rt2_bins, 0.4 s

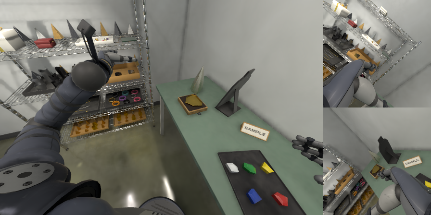R 336 -279 356, 20 94 -28, 95 -26 -16, 96, tips 15 -12 123, 21 106 124, 4 106 125, -13 107 122, -28 104 102. L 525 321 457, 94 -28 -21, -29 -96 -1, 96, tips 15 12 123, 21 -106 124, 4 -106 125, -13 -107 122, -28 -104 102. Base. Camera 130 26 619, 68 22 -70, 31 -95 0

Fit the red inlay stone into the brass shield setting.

0 128 127 128 128 128 128 0 128 128 128 128 128 128 128 128 128 128 128 128 128 128 128 128 128 128 128 128 128 0 128 128 128 128 128 128 128 128 128 128 128 128 128 128 128 138 127 87
